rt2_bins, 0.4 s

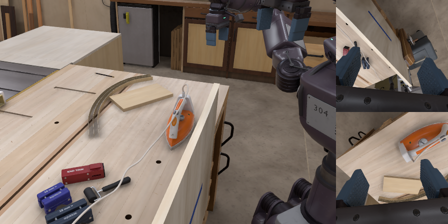R 341 -460 395, -2 6 -100, 90 43 1, 85. L 500 -6 562, 0 0 -100, 0 100 0, 94. Camera 1069 523 754, -40 -77 -50, -89 46 1

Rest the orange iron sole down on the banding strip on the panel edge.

0 185 120 72 138 133 2 46 128 128 128 128 128 128 0
